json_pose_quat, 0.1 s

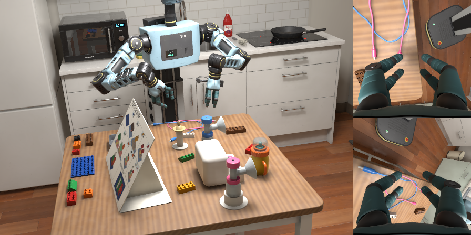R 380 -201 117, -14 52 -84, -23 81 54, 39, tips 19 -28 131, 19 28 131, -19 28 131, -19 -28 131. L 469 5 89, -6 -17 -98, -91 41 -2, 36, tips 19 26 131, 19 -26 131, -19 -26 131, -19 26 131. Base. Camera 2220 -961 880, -84 37 -40, 43 90 -6
{"right": {"position": [0.380, -0.201, 0.117], "rotation": [0.035, 0.133, -0.950, -0.279], "gripper": 0.039, "thumb": [0.019, -0.028, 0.131], "index": [0.019, 0.028, 0.131], "middle": [-0.019, 0.028, 0.131], "ring": [-0.019, -0.028, 0.131]}, "left": {"position": [0.469, 0.005, 0.089], "rotation": [0.071, 0.540, -0.837, 0.055], "gripper": 0.036, "thumb": [0.019, 0.026, 0.131], "index": [0.019, -0.026, 0.131], "middle": [-0.019, -0.026, 0.131], "ring": [-0.019, 0.026, 0.131]}, "base": [0.000, 0.000, 0.000]}

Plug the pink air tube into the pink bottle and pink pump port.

{"right": {"position": [0.382, -0.208, 0.106], "rotation": [0.017, 0.219, -0.949, -0.227], "gripper": 0.040}, "left": {"position": [0.482, -0.036, 0.079], "rotation": [0.015, 0.478, -0.878, 0.013], "thumb": [0.019, 0.026, 0.132], "ring": [-0.019, 0.026, 0.132]}}
